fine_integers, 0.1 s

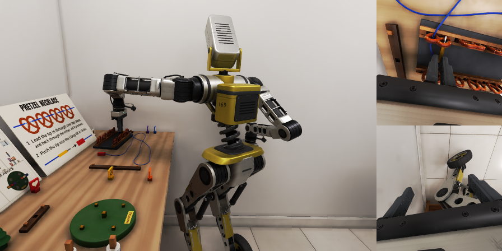R 80 -302 661, 0 -2 -100, -96 30 0, 110. L 504 368 830, 0 0 -100, -78 63 0, 7. Base. Camera -709 678 1208, 80 -53 -27, -54 -84 4
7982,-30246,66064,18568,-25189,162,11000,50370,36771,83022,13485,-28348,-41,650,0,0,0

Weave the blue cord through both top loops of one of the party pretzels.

7977,-30270,66084,18568,-25190,159,11000,49532,35746,83020,13478,-28335,-31,0,3,-3,-2
